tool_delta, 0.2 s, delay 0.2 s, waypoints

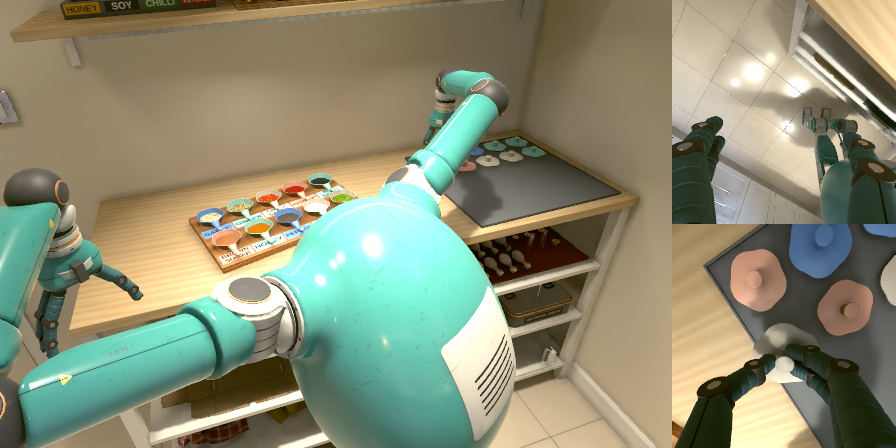R 316 637 1354, -2 100 1, 99 2 -12, 11, tips 0 -17 145, 12 9 146, -12 13 146. L -417 522 526, -1 100 0, 62 0 79, 126, tips 0 75 145, 12 -74 147, -12 -74 147. Base. Camera 1578, -2 56 83, 100 4 0

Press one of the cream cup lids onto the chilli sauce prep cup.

R456407481500500499489t500510497i500494498m500492497 L500500500499499500500 B500500500
